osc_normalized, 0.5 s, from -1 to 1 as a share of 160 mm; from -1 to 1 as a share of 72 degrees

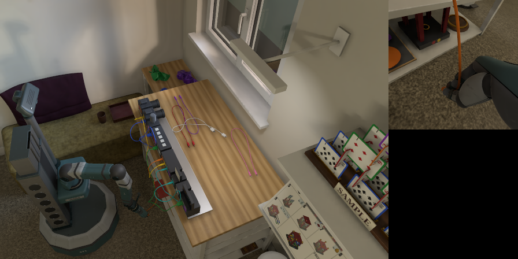R 478 -149 210, 17 39 -91, 49 -83 -26, 0, tips 14 48 121, 23 48 124, 6 52 125. Base. Camera 457 -1234 2351, 21 63 -75, 96 -28 4

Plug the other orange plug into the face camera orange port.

[0.222, 0.032, -0.359, -0.045, -0.101, 0.041, 1.00, 0.000, 0.000, 0.000, 0.000, 0.000, 0.000, 0.000, 0.000, 0.000, 0.000, 0.000, 0.000]
